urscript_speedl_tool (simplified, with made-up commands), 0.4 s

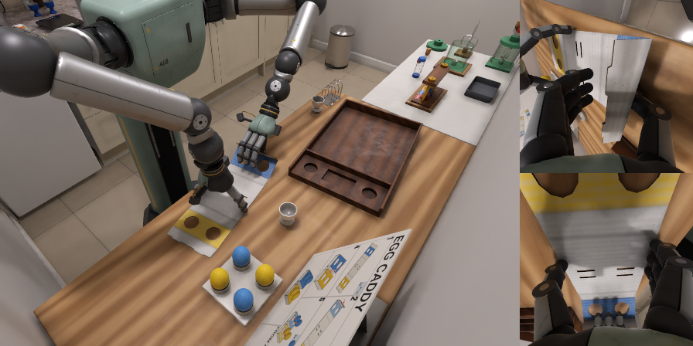R -103 680 548, 6 99 16, -88 -2 47, 121, tips 0 -70 145, 23 69 146, 0 69 147, -23 69 147. L -24 665 684, -34 72 -61, 35 70 63, 39, tips 0 29 144, 23 -28 146, 0 -28 146, -23 -28 147. Base. Camera 1579, 0 72 69, 100 0 0

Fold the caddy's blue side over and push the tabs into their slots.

right: speedl(in_tool([-0.002, 0.000, 0.000, 0.00, 0.00, 0.00]), a=5)
right: rq_move(40)
right: set_thumb([0.000, -0.005, -0.001])
right: set_index([0.000, 0.000, 0.000])
right: set_middle([0.000, 0.000, 0.000])
right: set_ring([0.000, 0.000, 0.000])
left: speedl(in_tool([0.000, -0.075, 0.037, -0.21, 0.00, 0.00]), a=5)
left: rq_move(172)
left: set_thumb([0.000, 0.003, 0.001])
left: set_index([0.000, 0.000, 0.000])
left: set_middle([0.000, 0.000, 0.000])
left: set_ring([0.000, 0.000, 0.000])
set_base([0.000, 0.000, 0.002])
